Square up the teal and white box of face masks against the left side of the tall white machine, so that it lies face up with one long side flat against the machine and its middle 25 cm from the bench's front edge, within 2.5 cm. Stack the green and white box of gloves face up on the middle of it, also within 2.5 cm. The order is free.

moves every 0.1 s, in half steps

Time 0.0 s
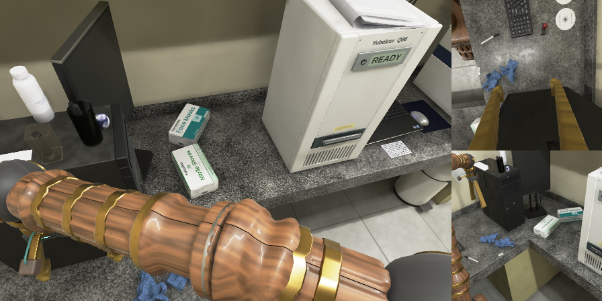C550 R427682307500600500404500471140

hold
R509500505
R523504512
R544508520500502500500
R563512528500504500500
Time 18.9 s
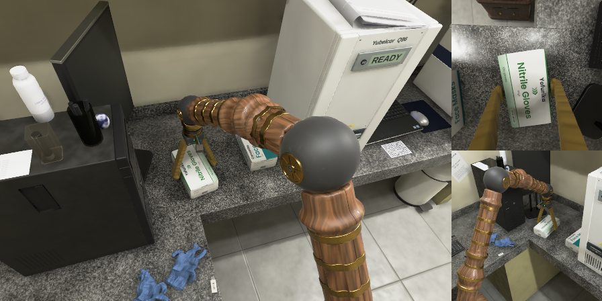C550 R484745424500600500411500455140

R500510500
R502510500
R502510500
R500510500
R500512500
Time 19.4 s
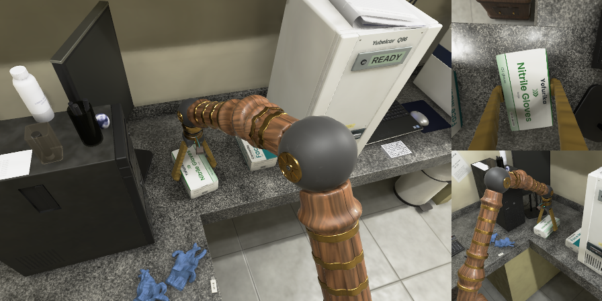C550 R484747424499600500411499455140

R500514500
hold
R500502500
R500500500500500500490
hold
hold
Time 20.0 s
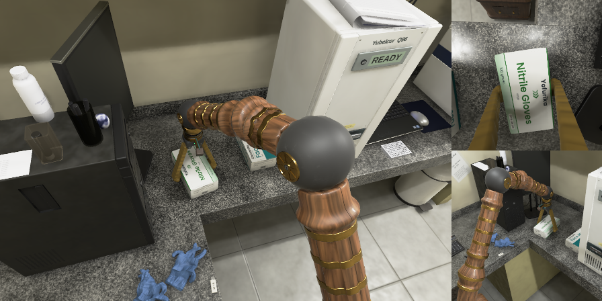C550 R484749424500600500411500455140

hold
hold
hold
hold
R500496500
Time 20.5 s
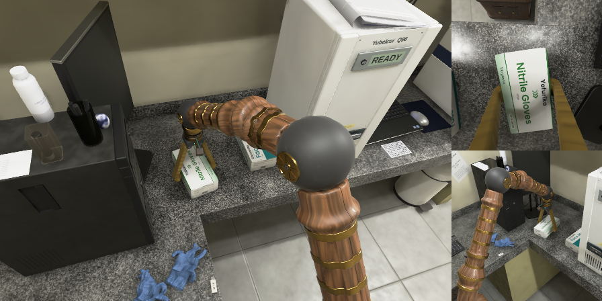C550 R484749424500600500411500455135

R500490500
R500486500
R500484500
R500484500
R500482500
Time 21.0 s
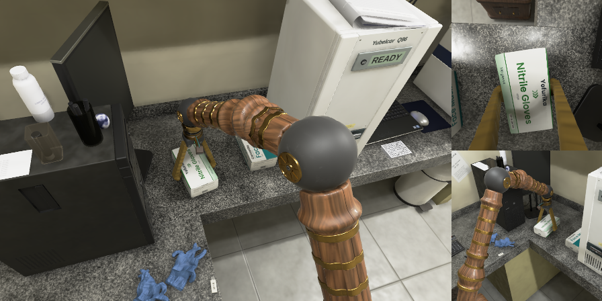C550 R484746424500600500411500455135

R500484500
R502488500
hold
R500496498
hold
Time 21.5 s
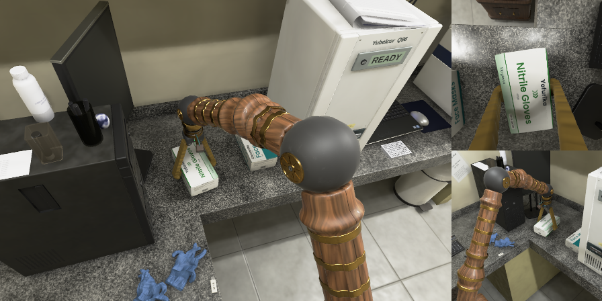C550 R484745424500600500411500455135

R500496500
R504488504
R511474507
R523456512500502500500
R536442519500504500500
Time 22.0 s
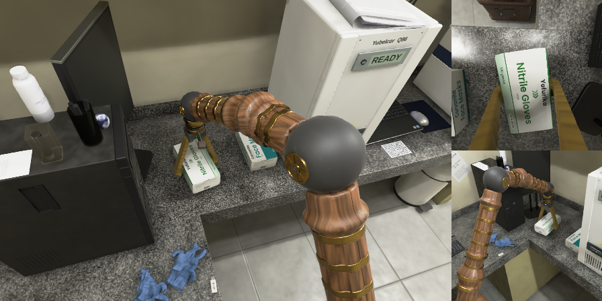C550 R487739426500600500410500456135

R549436528500506500500
R564436538502506498500
R576448543500506498500
R583464547500508498500
R585478548500508500500
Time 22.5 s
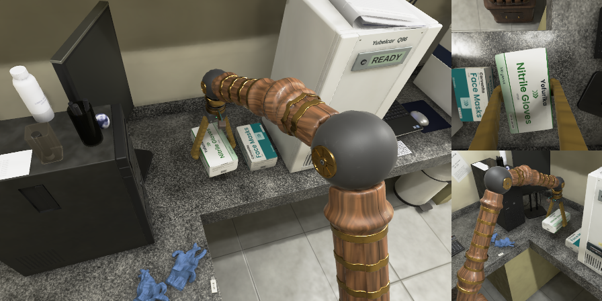C550 R505725436499600499408499462135

R589488550502508498500
R591496552502508498500
R589498550502506498500
R589498550502506498500
R589498550502506498500
